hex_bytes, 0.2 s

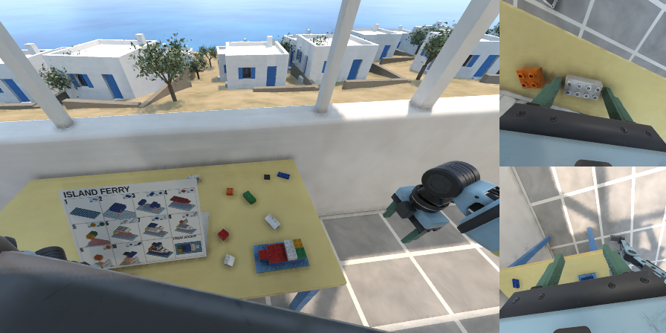R 437 510 280, 0 100 1, 12 1 -99, 71. L -489 697 161, 0 100 0, -96 0 -28, 78. Base. Head 10 44. Camera 717, 0 69 72, 100 0 0

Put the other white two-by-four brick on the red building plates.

8008008008008008005A07FF80180481D80A7FFA78800800800800800
